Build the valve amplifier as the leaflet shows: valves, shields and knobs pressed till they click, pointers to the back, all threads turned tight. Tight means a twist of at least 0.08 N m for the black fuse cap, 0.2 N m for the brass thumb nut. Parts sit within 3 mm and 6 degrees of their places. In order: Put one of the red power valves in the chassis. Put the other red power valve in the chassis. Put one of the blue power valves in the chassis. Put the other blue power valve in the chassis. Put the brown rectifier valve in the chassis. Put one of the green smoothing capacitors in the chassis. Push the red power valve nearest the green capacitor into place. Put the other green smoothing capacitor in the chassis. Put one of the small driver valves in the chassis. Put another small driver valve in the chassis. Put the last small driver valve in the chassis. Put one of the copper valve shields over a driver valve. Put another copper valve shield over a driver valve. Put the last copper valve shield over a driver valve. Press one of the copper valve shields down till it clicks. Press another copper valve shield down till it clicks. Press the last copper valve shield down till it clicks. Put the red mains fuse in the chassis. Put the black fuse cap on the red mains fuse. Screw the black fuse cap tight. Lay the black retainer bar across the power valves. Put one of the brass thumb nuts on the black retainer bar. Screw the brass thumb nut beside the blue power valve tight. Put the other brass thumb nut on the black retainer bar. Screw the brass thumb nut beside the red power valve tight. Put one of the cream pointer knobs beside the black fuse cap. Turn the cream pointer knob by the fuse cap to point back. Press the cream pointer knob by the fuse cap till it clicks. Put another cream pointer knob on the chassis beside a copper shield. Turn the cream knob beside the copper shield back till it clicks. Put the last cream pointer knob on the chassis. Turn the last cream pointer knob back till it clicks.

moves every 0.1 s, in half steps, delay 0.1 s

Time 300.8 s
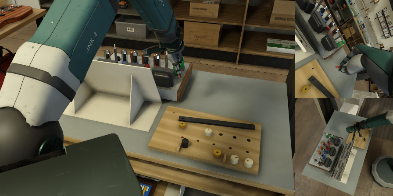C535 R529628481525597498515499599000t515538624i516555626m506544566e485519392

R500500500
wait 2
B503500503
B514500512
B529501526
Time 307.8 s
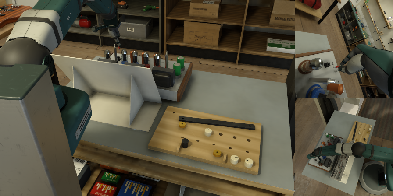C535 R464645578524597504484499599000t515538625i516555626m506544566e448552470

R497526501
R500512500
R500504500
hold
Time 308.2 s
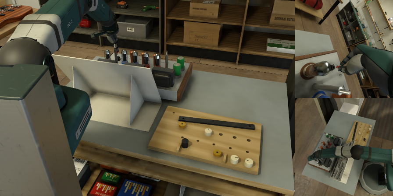C535 R462652579524597505483499599000t515538624i516555626m506544566e447559471

hold
hold
R502502501501504503500
R504506502501510507500
R506508501500512509500
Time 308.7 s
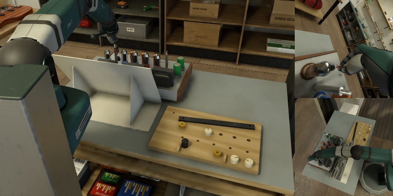C535 R462652579523597505484498599000t515538624i516555626m506544566e447559471

R504506500500512509500
R502502501
R502502501501504503500
hold
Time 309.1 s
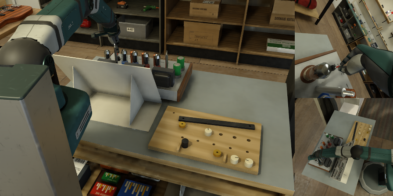C535 R463653579518598504492497600000t515538624i516555626m506544566e448561471

R500500500
hold
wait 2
R498502499
hold
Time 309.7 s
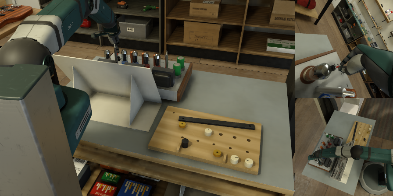C535 R463653580517598504493497600000t515538624i516555626m506544566e448561471

R498504499
R500504500
R500506500
R500506500
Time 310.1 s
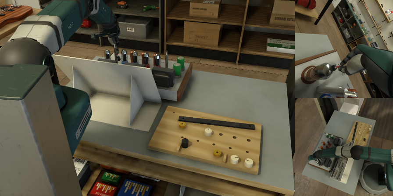C535 R463654579517598504493497600000t515538624i516555626m506544566e448561471

R500504500
R500502500
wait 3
R500504500
R500506500
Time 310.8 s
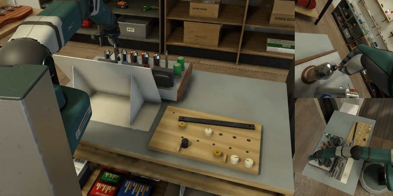C535 R463655579517598504493497600000t515538624i516555626m506544566e448562472

hold
hold
Rt502506499
hold
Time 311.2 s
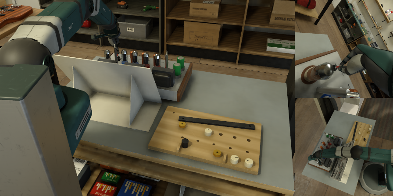C535 R463655580517598504493497600000t514538624i516555626m506544566e448563472

hold
R500498500
R500494500
R500494500
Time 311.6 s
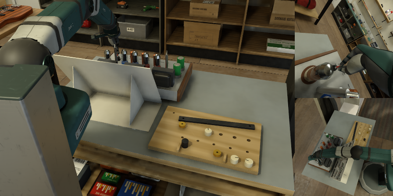C535 R463655579517598504493497600000t515538625i516555626m506544566e448562472

R502496501
R502500501
R500504500
R500506500
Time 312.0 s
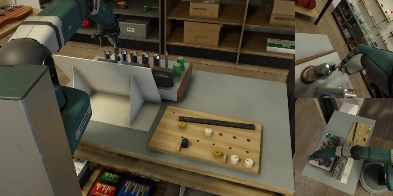C535 R463654580517598504493497600000t515538625i516555626m506544566e448562472

R500506500
hold
R500504500
hold
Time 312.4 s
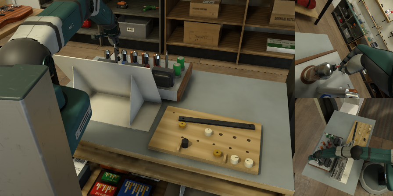C535 R463655580517598504493497600000t515538625i516555626m506544566e448563472

hold
hold
R500498500
R500494500
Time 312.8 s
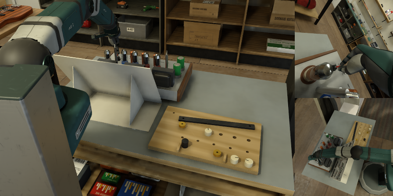C535 R463655580517598504493497600000t515538625i516555626m506544566e448563472

R501494498
hold
R501502498
R501504498
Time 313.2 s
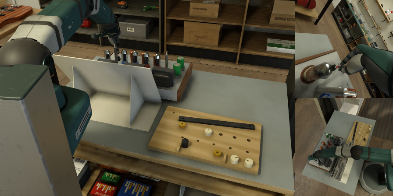C535 R463654579517598504493497600000t515538625i516555626m506544566e448561471

R500506500
R500504500
R500504500
R500506500
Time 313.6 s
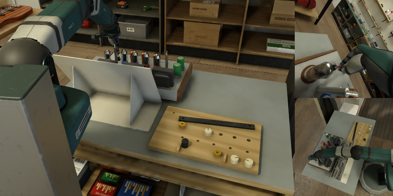C535 R463655579518598504493497600000t515538625i516555626m506544566e448562472

hold
hold
hold
R501498498
R501494498
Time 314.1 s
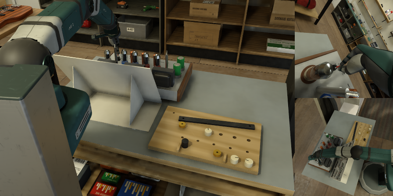C535 R463655579518598504493497600000t515538625i516555626m506544566e448563472

R501494498
hold
R498502499
hold
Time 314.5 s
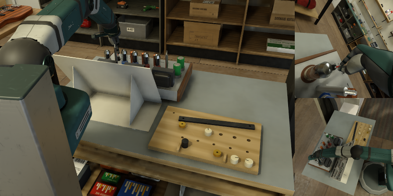C535 R463654579518598504493497600000t515538625i516555626m506544566e448561471

R500506500
hold
R500504500
R500506500
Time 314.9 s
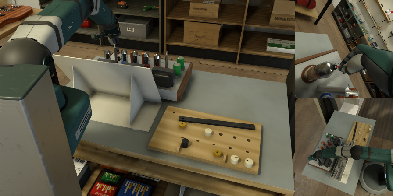C535 R463655579518598504493497600000t515538625i516555626m506544566e448562471

hold
hold
hold
R500498500
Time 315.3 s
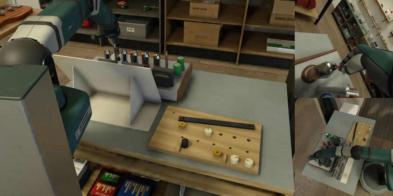C535 R463655579518598504493497600000t515538625i516555626m506544566e448562472

R500494500
hold
R501498503
R501500503
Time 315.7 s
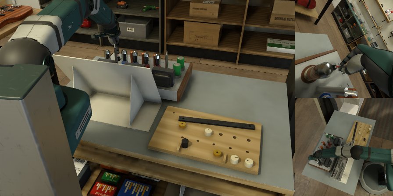C535 R463654579517598504493497600000t515538625i516555626m506544566e448561471

R501504503
R500504500
R500504500
R500502500
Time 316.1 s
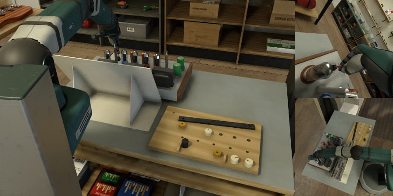C535 R463655580517598504493497600000t515538625i516555626m506544566e448563472

R500504500
hold
hold
hold
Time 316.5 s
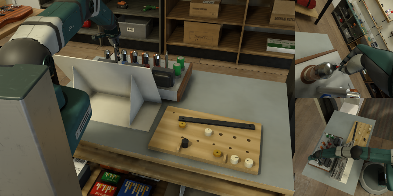C535 R463656580518598504493497600000t515538625i516555626m506544566e448563472

R500504500
R500510500
R500514500
R501512498
R501506498
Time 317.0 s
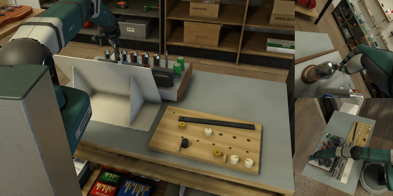C535 R463657580517598504493497600000t515538625i516555626m506544566e448565472

hold
hold
R500504500
R500506500
